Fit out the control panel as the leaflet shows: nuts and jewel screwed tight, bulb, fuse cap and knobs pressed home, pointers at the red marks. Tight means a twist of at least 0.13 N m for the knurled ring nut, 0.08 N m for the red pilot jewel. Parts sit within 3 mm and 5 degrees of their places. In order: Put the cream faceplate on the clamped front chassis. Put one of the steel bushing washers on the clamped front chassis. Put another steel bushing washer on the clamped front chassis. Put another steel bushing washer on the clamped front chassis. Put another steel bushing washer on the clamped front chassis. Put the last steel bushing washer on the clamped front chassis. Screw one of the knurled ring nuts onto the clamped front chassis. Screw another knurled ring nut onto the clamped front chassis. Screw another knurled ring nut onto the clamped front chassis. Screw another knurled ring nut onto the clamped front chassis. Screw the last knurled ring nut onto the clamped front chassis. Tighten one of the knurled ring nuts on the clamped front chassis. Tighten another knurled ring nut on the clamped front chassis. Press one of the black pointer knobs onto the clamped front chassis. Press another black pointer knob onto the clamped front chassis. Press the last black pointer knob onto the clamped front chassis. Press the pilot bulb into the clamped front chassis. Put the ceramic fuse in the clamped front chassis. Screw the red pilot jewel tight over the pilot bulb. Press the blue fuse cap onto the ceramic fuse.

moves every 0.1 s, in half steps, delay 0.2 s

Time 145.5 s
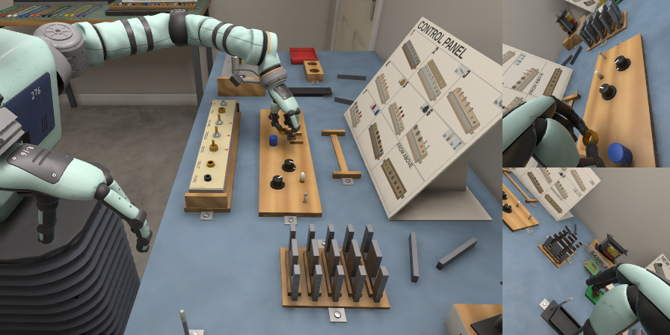C536 R462568312499600500600501499080t513490603i518589604m503590605e370518281 L519606430500600500434500575006t515475590i515449591m505463557e451563499

L384488490499526502500i501504498
L392496492501522502500t500496499m500500498
L409500493501520502500t500496498i500505497m500500498
L437504495499514504500i500505498
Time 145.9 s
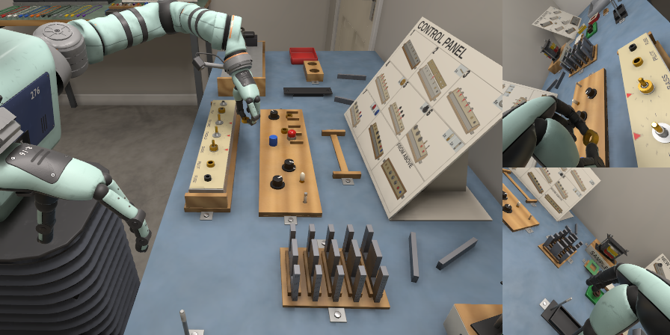C536 R462568312499600500600501499080t513490603i518589604m503590605e370518281 L496599428501600500447501585006t515475590i516449591m505463555e442558508

L464504496499508504500t501495498
L484502498
hold
Lt500497499i500503499
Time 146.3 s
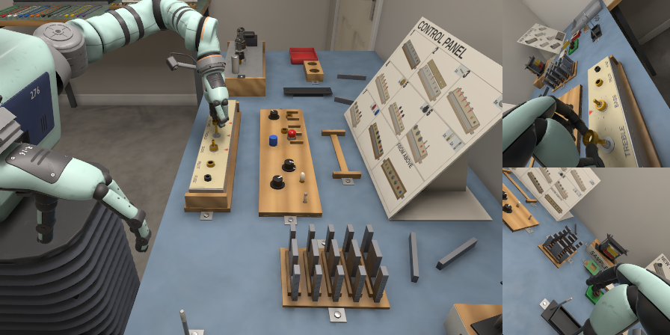C536 R462568312499600500600501499080t513490603i518589604m503590605e371518281 L481600426500600500456500590006t514475590i515449591m505463553e438557512

Lt500498499m500500501
Lm500500502
L500500500m500500503
L504504501
